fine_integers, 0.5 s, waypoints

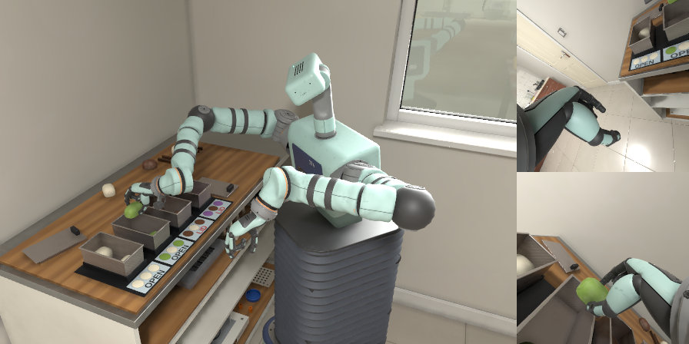R 655 -127 135, 32 -28 -91, 61 -67 42, 22, tips 12 14 104, 12 61 105, 5 37 56. L 461 272 184, 0 0 -100, -100 0 0, 26, tips 13 -13 105, 12 -65 105, 6 -37 62. Base. Camera 765 1055 849, -36 -81 -47, -91 41 -1
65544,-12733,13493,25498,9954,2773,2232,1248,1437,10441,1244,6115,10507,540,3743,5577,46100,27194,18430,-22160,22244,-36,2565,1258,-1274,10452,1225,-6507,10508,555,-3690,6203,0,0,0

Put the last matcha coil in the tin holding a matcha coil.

66128,-11866,13035,25487,10008,2885,779,1337,1902,10363,1301,5586,10422,542,3745,5567,46068,27121,18463,-22156,22247,-38,2534,1254,-1240,10452,1237,-6432,10511,556,-3692,6215,-4,0,6
